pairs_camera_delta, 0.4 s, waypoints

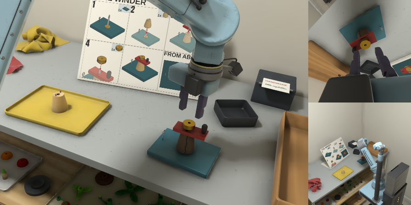R 94 19 631, -8 85 52, -72 -40 56, 34. Base. Camera 1287, 7 -85 -52

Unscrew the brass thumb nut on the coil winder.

position x=-4 y=+30 z=+20
